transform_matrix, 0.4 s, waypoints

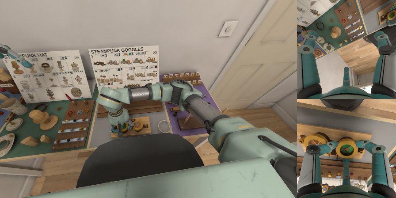R 352 91 851, 0 0 -100, 39 92 0, 52, tips 0 -33 146, 29 18 146, -30 17 146. L 451 419 1183, 0 0 -100, 0 -100 0, 142, tips 0 82 147, 71 -41 147, -71 -41 147. Base. Head -8 52. Camera 100 -8 1386, 61 -9 -79, -14 -99 0
right matrix: -0.923 0.385 -0.004 0.352 0.385 0.923 0.001 0.091 0.004 -0.001 -1.000 0.851; gripper: 0.052; thumb: 0.000 -0.033 0.146; index: 0.029 0.018 0.146; middle: -0.030 0.017 0.146
left matrix: 1.000 0.000 -0.002 0.451 0.000 -1.000 -0.002 0.419 -0.002 0.002 -1.000 1.183; gripper: 0.142; thumb: 0.000 0.082 0.147; index: 0.071 -0.041 0.147; middle: -0.071 -0.041 0.147
base: 0.000 0.000 0.000
head: -0.140 0.907

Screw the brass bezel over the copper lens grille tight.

right matrix: -0.914 0.407 -0.004 0.352 0.407 0.914 0.001 0.092 0.004 -0.001 -1.000 0.851; gripper: 0.061; thumb: 0.000 -0.038 0.146; index: 0.034 0.020 0.146; middle: -0.035 0.020 0.147
left matrix: 1.000 0.000 -0.002 0.451 0.000 -1.000 -0.001 0.419 -0.002 0.001 -1.000 1.183
